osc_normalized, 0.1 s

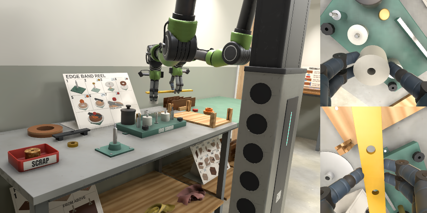R 540 -321 181, 0 0 -100, -93 37 0, 23, tips 0 -21 144, 12 20 146, -12 20 146. L 488 -79 170, 0 1 -100, 65 -76 0, 36, tips 0 26 144, 12 -28 146, -12 -28 146. Base. Camera -390 881 380, 64 -74 -19, -75 -66 5

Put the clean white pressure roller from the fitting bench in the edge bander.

[0.000, 0.000, 0.000, 0.000, 0.000, 0.000, 0.87, 0.000, 0.000, 0.000, 0.000, 0.000, 0.000, 0.000, 0.000, 0.000, -0.001, -0.013, -0.052, 0.000, 0.000, 0.000, 0.65, 0.000, 0.000, 0.000, 0.000, 0.000, 0.000, 0.000, 0.000, 0.000, 0.000, 0.000, 0.000]
